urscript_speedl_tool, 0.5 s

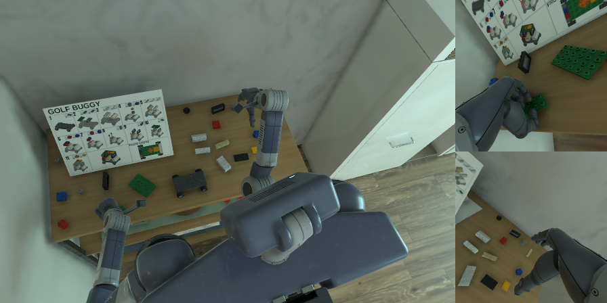R 155 990 700, 0 100 0, -34 0 94, 96, tips 15 -12 123, 21 106 124, 4 106 125, -13 107 122, -28 104 102. L -321 1263 384, 0 100 0, 62 0 -78, 7, tips 18 -31 106, 18 -62 108, 7 -43 68, -10 -41 61, -22 -40 55. Base. Camera 1268, 8 88 47, 100 -9 0

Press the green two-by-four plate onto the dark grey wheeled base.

speedl(in_tool([0.000, 0.000, 0.000, 0.00, 0.00, 0.00]), a=5) # right
rq_move(0) # right
set_thumb([0.000, 0.000, 0.000]) # right
set_index([0.000, 0.000, 0.000]) # right
set_middle([0.000, 0.000, 0.000]) # right
set_ring([0.000, 0.000, 0.000]) # right
set_little([0.000, 0.000, 0.000]) # right
speedl(in_tool([0.082, 0.018, -0.075, -0.23, -0.04, 0.50]), a=5) # left
rq_move(245) # left
set_thumb([0.000, 0.000, 0.000]) # left
set_index([0.000, 0.000, 0.000]) # left
set_middle([0.000, 0.000, 0.000]) # left
set_ring([0.000, 0.000, 0.000]) # left
set_little([0.000, 0.000, 0.000]) # left
set_base([0.000, 0.000, 0.000])
